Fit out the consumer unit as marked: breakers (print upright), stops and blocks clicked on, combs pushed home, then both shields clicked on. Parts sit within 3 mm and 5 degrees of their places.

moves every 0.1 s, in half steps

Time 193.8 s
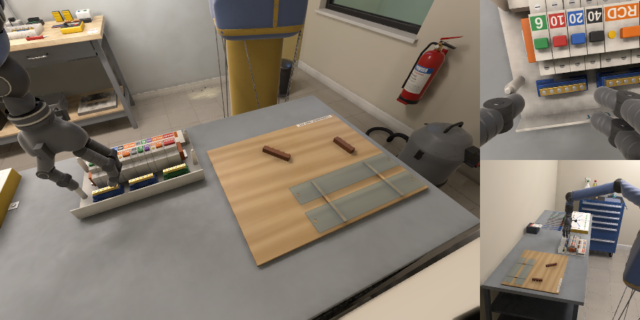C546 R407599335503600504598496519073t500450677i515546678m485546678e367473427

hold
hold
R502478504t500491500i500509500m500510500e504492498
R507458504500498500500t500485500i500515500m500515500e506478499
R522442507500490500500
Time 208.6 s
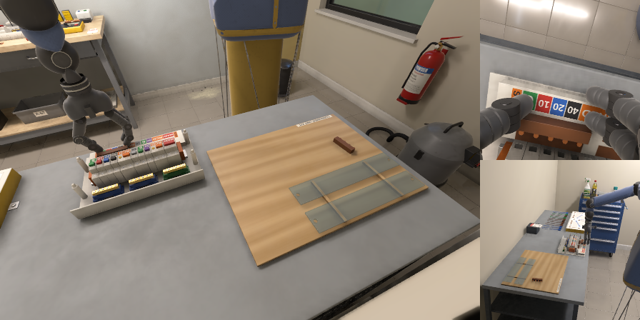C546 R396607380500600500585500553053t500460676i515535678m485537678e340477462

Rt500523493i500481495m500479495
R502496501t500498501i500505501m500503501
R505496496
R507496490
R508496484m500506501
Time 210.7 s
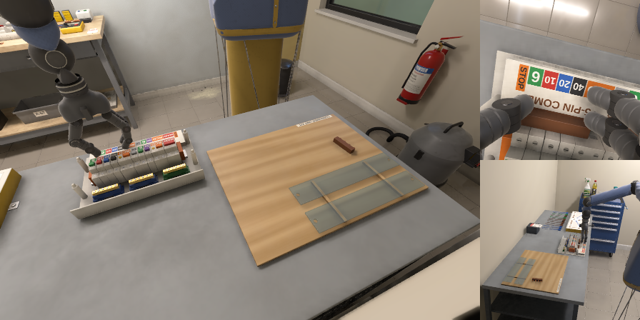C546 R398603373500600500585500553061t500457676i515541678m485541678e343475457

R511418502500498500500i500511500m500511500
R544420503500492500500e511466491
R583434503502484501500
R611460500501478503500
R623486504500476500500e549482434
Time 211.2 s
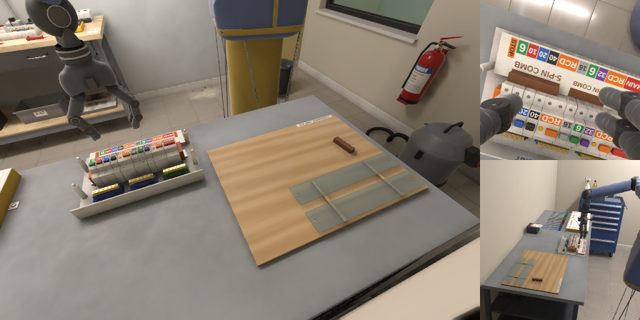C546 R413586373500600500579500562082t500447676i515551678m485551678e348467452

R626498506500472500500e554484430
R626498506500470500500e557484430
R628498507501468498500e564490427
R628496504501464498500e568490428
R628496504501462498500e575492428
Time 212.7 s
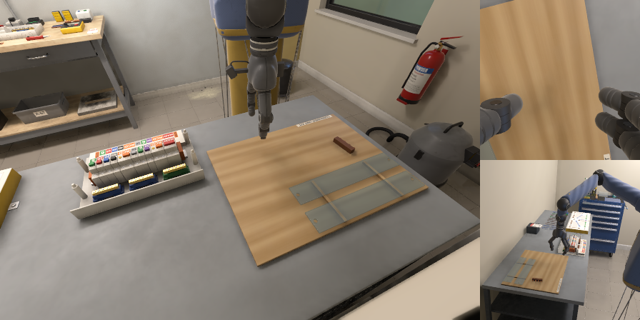C546 R515586375499600501487499599082t500447676i515551678m485551678e420456399

R625496505498464499500e609500470
R626498506498464499500e614502474
R626498506500466500500e616502479
R626498506500468500500e617502485
R626498506498470499500e618506490
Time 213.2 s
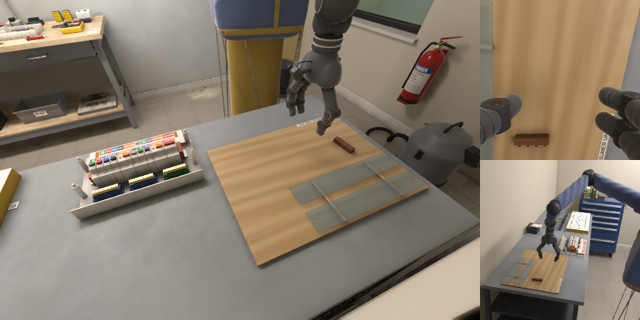C546 R549586376499600501455499589082t500447676i515551678m485551678e452455392

R626498506498474499500e610508495
R622506505498476499500e609512499
R594524503498482499500
R563542504498488499500
R532546502
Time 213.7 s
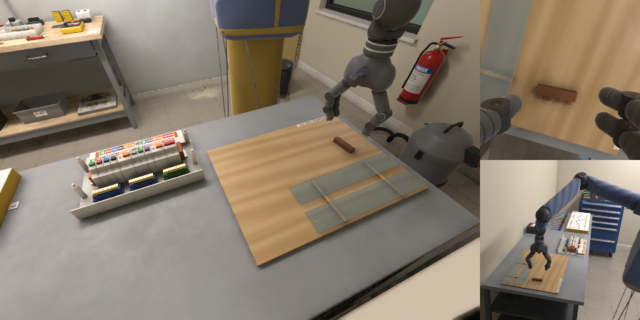C546 R577591376499600500439499579082t500447676i515551678m485551678e479459392

R511538502
R502518501
R501504503
hold
hold
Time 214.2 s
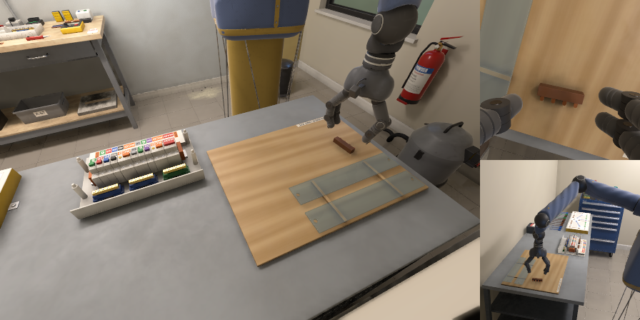C546 R578597377500600500438500579082t500447676i515551678m485551678e481463391

R501510503t500501500
R501524503t500506500i500496500m500496500
R499534504500498500500t500502500i500497500m500497500
R501538503t500508500i500494500m500494500
R501538503500500500500t500499500i500499500m500499500
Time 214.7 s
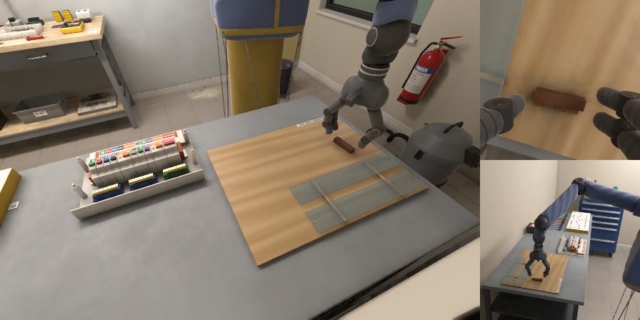C546 R578603377500600500438500578075t500451676i515548678m485548678e482468390

R501536503
R501526503
R503518502
R503508502m500501500
hold
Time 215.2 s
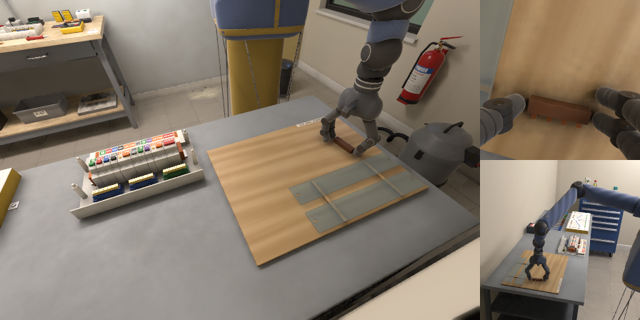C546 R578610377500600500438500578075t500450676i515548678m485548678e482473390

hold
Rt500504500i500496500m500496500
Rt500507500i500494500m500494500
Rt500509500i500493500m500493500
Rt500502500i500497500m500497500
Ri500495500m500500501
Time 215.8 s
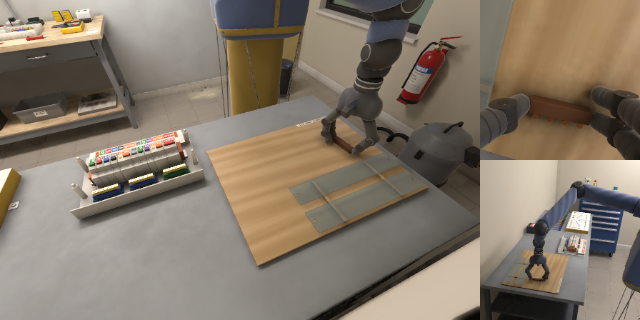C546 R578610377500600500438500578065t500456676i515542678m485544678e482473390

Rt500504500i500497500m500497500
Rt500519497i500487498m500486498
Rt500532492i500479495m500476495
Rt500535488i500476493m500470492
Rt500528491i500486496m500470493
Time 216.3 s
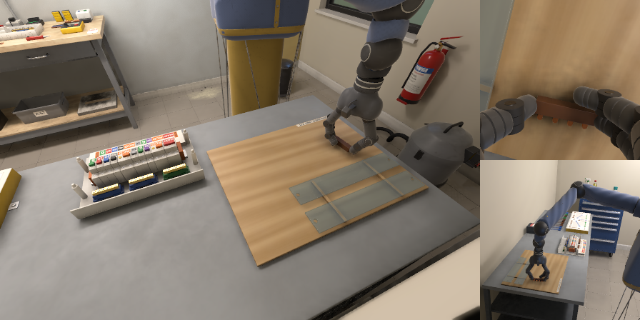C546 R578610377500600500438500578047t500465675i515520673m485550678e482473390

Rt500523493i500494499m500469494
Rt500514497i500504503m500472496
Rt500509499i500508504m500476497
R501496503t500505500i500511504m500480498
R501480503t500504500i500510503m500483499e499486502
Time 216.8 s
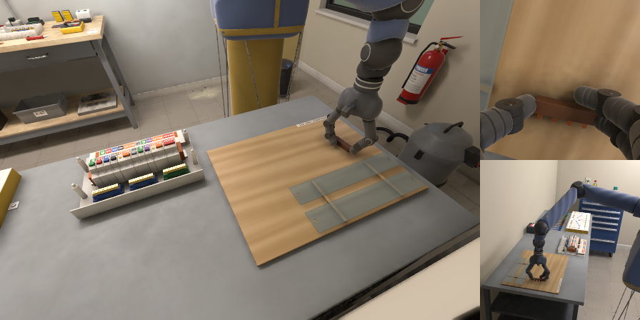C546 R578610377500600500438500578052t500462676i515526676m485548678e482472390

R502460501t500503500i500509502m500486499e498472503
R502436501m500487499e494460506
R498418503i500504500
R478406504500506500500t500507498i500500499m500485498
R450408502500512500500t500510498i500498499m500483498
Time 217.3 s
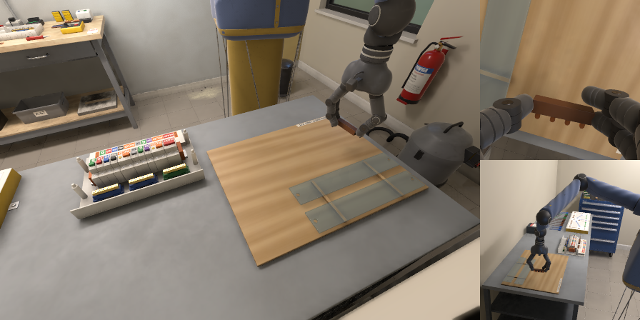C546 R574590377501600499440501580057t500460677i515532677m485546679e477460391

R417440504502518501500t500512497i500496499m500482497
R388476504502526501500t500514497i500495499m500481497e393486500
R377494504502530501500e382496503
R376498505502534501500m500483497e377504506
R376500508502536501500t500512497i500500501e378508512
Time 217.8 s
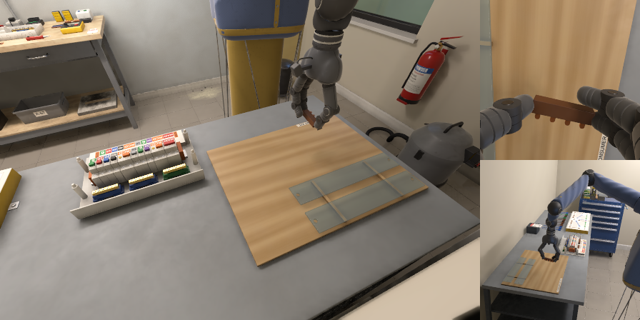C546 R544585378501600500464501593054t500460677i515527676m485546679e448455393

R377500506502538501500t500511498i500501501m500484498e380508518
R377498506502542501500t500510498i500502500m500485498e381508523
R377498506502544501500t500509499i500502500e382510529
R377498506502544501500t500508499i500502500m500486498e382510536
R378498505502544501500m500485498e385512541
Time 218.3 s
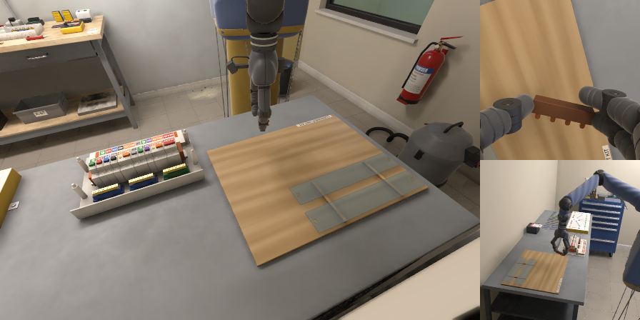C546 R510585379501600500503500600055t500460677i515530677m485546679e415456400

R378498505500544500500t500510498m500483497e385512548
R380498506499546502500
R379496508501546503500
R378496505502544501500e391514564
R378498505502544501500e399514567
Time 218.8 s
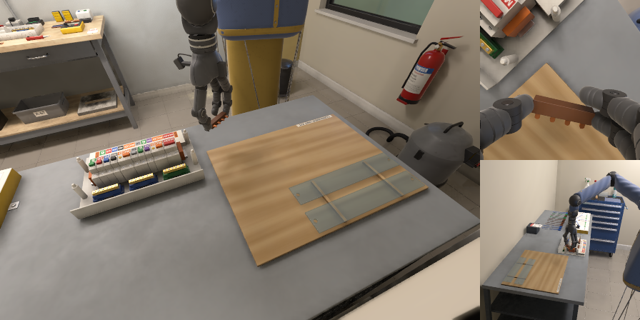C546 R476585380501600500544499590055t500460677i515530677m485546679e385459416

R377498506502544501500e403516572
R379498508502540501500e409520574
R378496505499538502500e410520579
R378496505499536502500e420518579
R377498506502534501500e422518583
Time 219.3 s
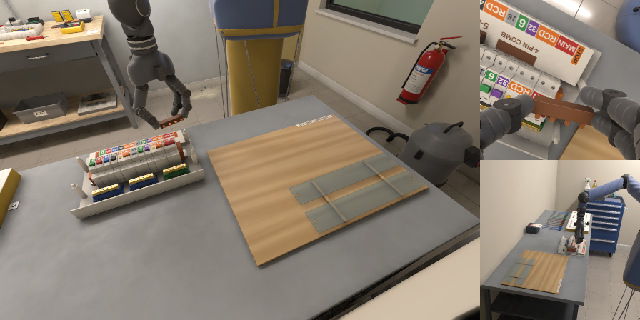C546 R443585382502600500573499568055t500460677i515530677m485546678e359464437

R380502506502530501500e432520579
R386508505501528503500
R415528505499520502500
R447548503499512502500
R477550502501506503500
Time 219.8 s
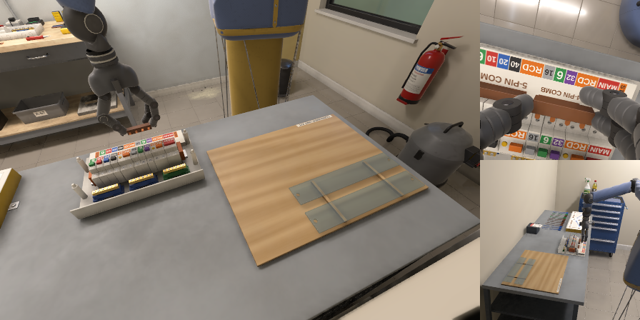C546 R419593383502600501585498553055t500460677i515530677m485546678e346471454

R494538501
R503518499
hold
hold
hold
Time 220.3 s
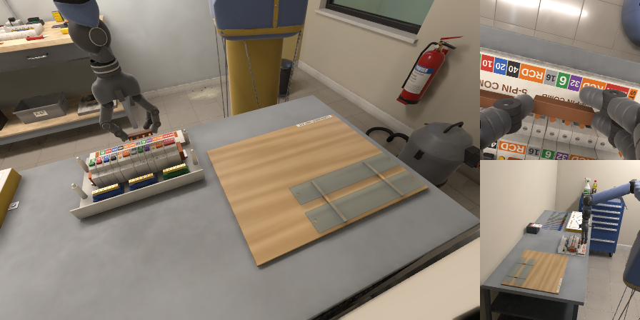C546 R419597383501600501585499553055t500460677i515530677m485546678e346473453

R507506504e502498497
R511518505500498500500
R509528504
R503532502
R501526503
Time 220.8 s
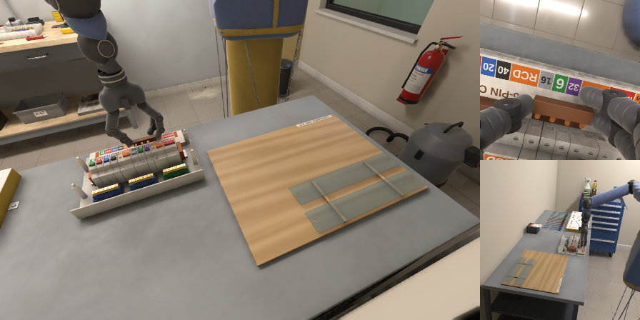C546 R420604383501600501585499553055t500460677i515530677m485546678e347474450

R502518504
R503510502
R503504502
hold
R502498501
hold
Rm500485498
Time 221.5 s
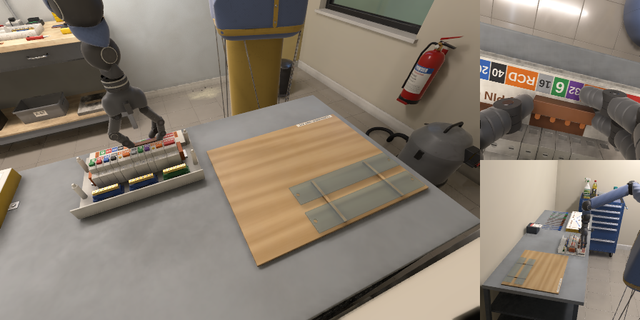C546 R420607383501600501585499553055t500460677i515530677m485546679e348476450

Rt500508499m500489499
Rt500503500m500496500
Rt500499500i500501500m500501500
Rt500498500i500502500m500502500
Rt500496500i500504500m500503500
Rt500496500i500505500m500504500
Rt500488500i500519501m500511500
Rt500489500i500519501m500509500
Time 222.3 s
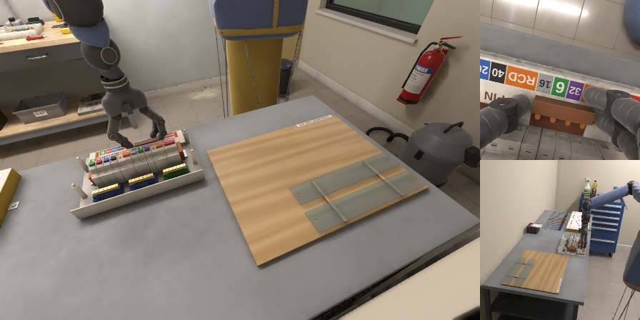C546 R420607383501600501585499553068t500454677i515537677m485552679e348476450

Ri500516501m500504500
Rm500498499
R501496506m500496499
R499496516
R497496527500498500500i500501500m500498500
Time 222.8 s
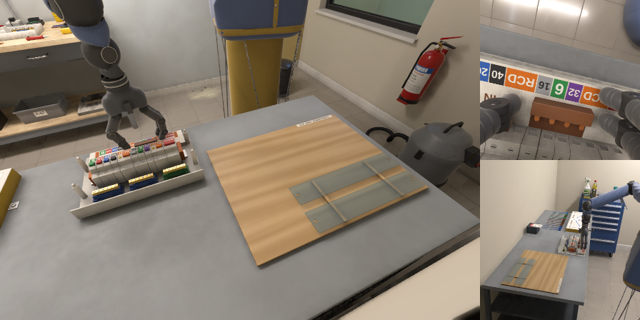C546 R419607384501600501585499553085t500446677i515552678m485554678e347476451

R496496531497494501500
R497496527496490502500
R499498516499492502500
R501498506
hold
